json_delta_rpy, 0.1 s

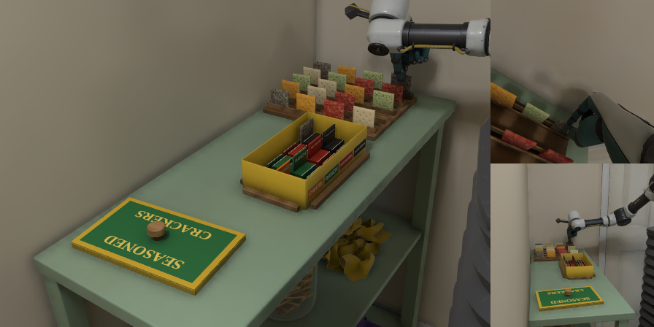R 312 -690 72, -2 -8 -100, -33 -94 9, 0, tips 15 39 124, 16 54 126, 6 44 71, -10 41 62, -21 39 57. Base. Camera 186 629 589, 33 -80 -50, -93 -35 -5

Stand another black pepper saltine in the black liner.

{"arm": {"position": {"x": 1.3, "y": 5.6, "z": 15.8}, "ring": {"ring_x": 0.0, "ring_y": 0.0, "ring_z": -1.4}}}
